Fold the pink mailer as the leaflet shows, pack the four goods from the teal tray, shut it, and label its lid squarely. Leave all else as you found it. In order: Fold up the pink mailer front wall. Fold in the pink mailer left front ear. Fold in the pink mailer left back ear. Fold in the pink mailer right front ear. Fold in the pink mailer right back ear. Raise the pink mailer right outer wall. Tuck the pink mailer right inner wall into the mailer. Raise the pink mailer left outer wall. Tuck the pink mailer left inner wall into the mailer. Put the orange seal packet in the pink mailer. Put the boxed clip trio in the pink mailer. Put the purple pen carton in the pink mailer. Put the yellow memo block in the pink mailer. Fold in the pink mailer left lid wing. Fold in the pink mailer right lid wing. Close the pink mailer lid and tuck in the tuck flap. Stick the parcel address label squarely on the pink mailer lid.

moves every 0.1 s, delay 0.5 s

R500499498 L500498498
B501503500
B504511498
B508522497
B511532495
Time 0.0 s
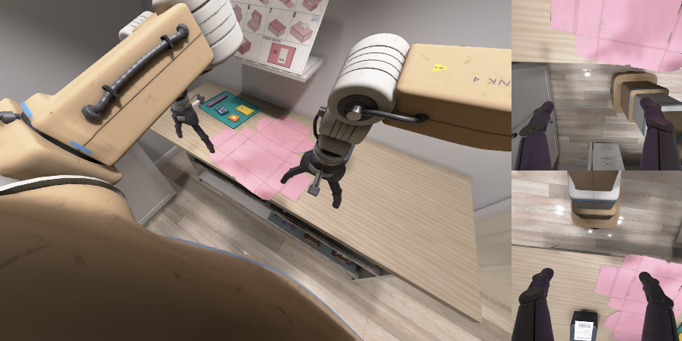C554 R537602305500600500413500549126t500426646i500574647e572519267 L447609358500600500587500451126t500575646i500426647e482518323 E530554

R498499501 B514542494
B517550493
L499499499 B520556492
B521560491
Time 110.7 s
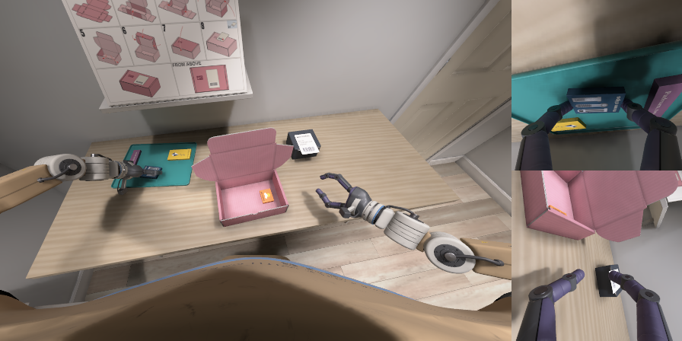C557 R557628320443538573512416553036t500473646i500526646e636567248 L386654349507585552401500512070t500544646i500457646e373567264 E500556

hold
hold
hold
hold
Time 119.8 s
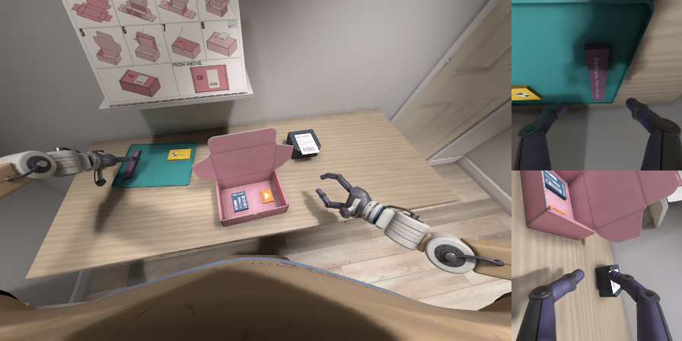C557 R557627319443538573512416553036t500473646i500526646e637567248 L364641356494576565400500491088t500553646i500448647e369563260 E500556

L497516507i500512500
L498513504i500512500
L499511501t500494500i500506500
L500509499t500495500i500505500
L501508499t500495500i500503500
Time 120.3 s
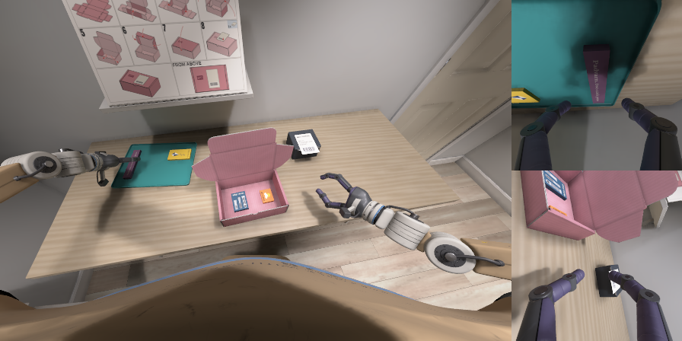C557 R557628319443538573512416553036t500473646i500526646e637567248 L363647359495576565400500491066t500540646i500458647e373567264 E500556

L500504499t500499500i500502500
Lt500495499i500507499
Lt500492498i500512497
Lt500491498i500513497
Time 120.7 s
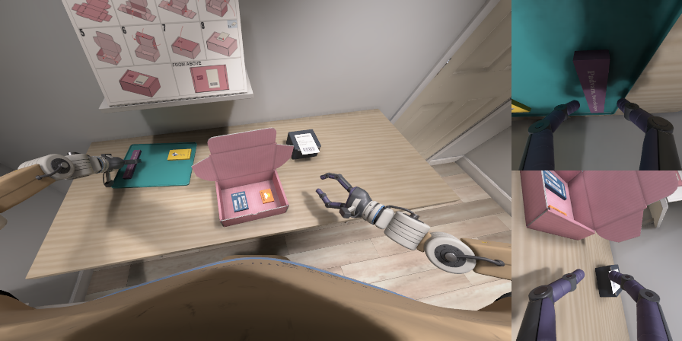C557 R557627319443538573512416553036t500473646i500526646e637567248 L362653360495576565400500492052t500535646i500467647e377570268 E500556

Lt500493499
Lt500502501i500492502
Lt500505502
hold
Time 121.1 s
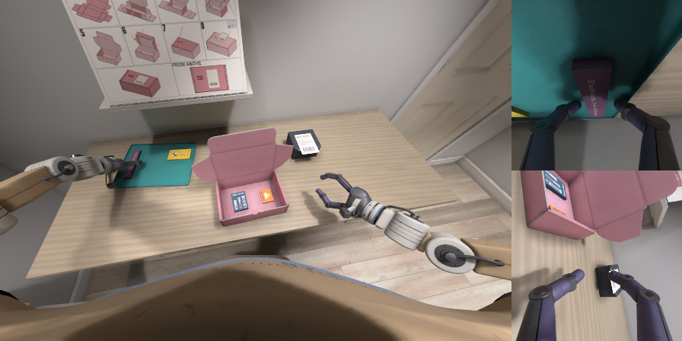C557 R557628319443538573512416553036t500473646i500526646e636567248 L362654361494575565400500491045t500532646i500471646e378571268 E500556

Lt500497501i500505501
Lt500489500i500511500
Lt500488500
Lt500498499i500502499
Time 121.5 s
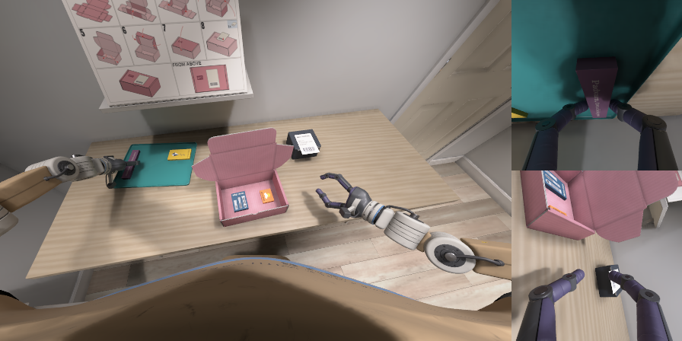C557 R557628320443538573512416553036t500473646i500526646e636567248 L362654361494575565400500491037t500528645i500475646e378571268 E500556

Lt500497499i500506498
Lt500494497i500511496
Lt500493498
Lt500492498
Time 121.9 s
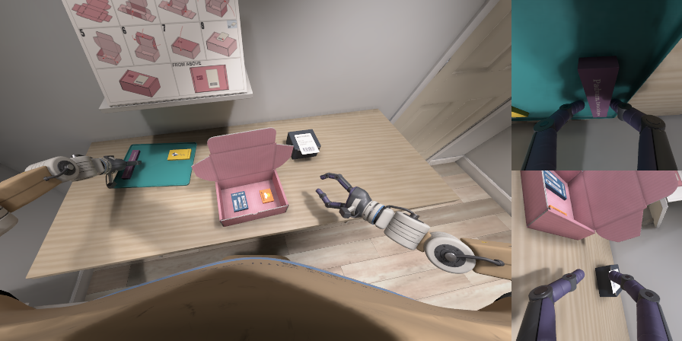C557 R557628320443538573512416553036t500473646i500526646e636567248 L361654361494575565400500491027t500523646i500479647e378571268 E500556

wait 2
L502499497
L502494498
L501486498
L500475499t500494498i500508498
L500470498t500496499i500505499
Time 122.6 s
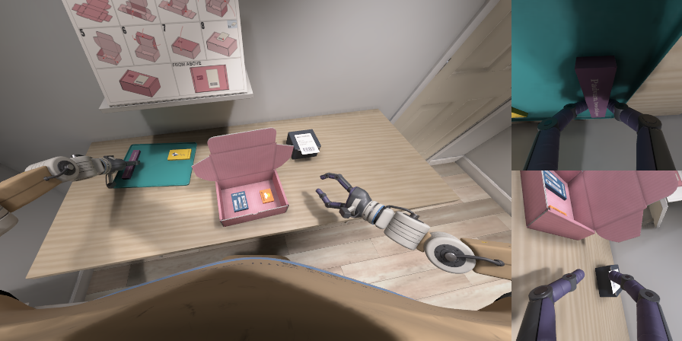C557 R557628319443538573512416553036t500473646i500526646e636567248 L361654361494575565400500491025t500522646i500480646e378571268 E500556

L500479499t500497499i500503499
L500491499i500504499
hold
hold
